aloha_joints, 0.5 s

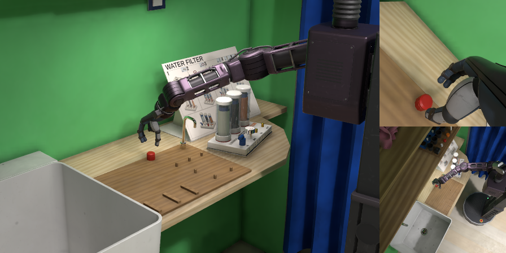R joints 73 -4 -100 46 48 -54 70, 633 78 76, -1 0 -100, 100 -1 -1, 44, tips 13 11 105, 20 67 105, 6 68 106, -8 34 55, -18 33 50. Torso joints 720. Base. Camera -405 1247 733, 56 -75 -36, -80 -60 0
[1.279, -0.070, -1.746, 0.800, 0.830, -0.940, 1.219, 0.55, 0.013, 0.011, 0.105, 0.020, 0.067, 0.105, 0.006, 0.068, 0.106, -0.008, 0.034, 0.055, -0.018, 0.033, 0.050, 0.720, 0.000, 0.000, 0.000]

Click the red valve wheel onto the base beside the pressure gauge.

[1.241, -0.088, -1.735, 0.743, 0.802, -0.904, 1.204, 0.55, 0.013, 0.011, 0.105, 0.020, 0.067, 0.105, 0.006, 0.068, 0.105, -0.008, 0.034, 0.055, -0.018, 0.033, 0.050, 0.720, 0.000, 0.000, 0.000]
